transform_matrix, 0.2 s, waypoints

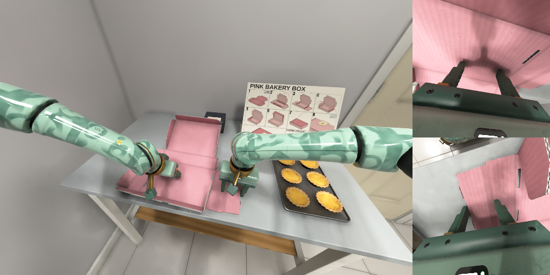R 483 -19 15, 2 7 -100, 3 100 7, 57. L 506 231 18, 47 -1 -88, 1 100 0, 70. Base. Head 12 37. Camera 196 16 458, 78 16 -60, 20 -98 0
right matrix: -0.999 0.028 0.016 0.483 0.029 0.997 0.067 -0.019 -0.014 0.068 -0.998 0.015; gripper: 0.057
left matrix: -0.884 0.013 0.467 0.506 0.011 1.000 -0.006 0.231 -0.467 0.000 -0.884 0.018; gripper: 0.070
base: 0.000 0.000 0.000
head: 0.205 0.651

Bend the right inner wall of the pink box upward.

right matrix: -0.999 0.027 0.018 0.485 0.029 0.996 0.090 -0.013 -0.015 0.090 -0.996 0.018; gripper: 0.055
left matrix: -0.892 0.017 0.452 0.507 0.013 1.000 -0.012 0.232 -0.452 -0.005 -0.892 0.006
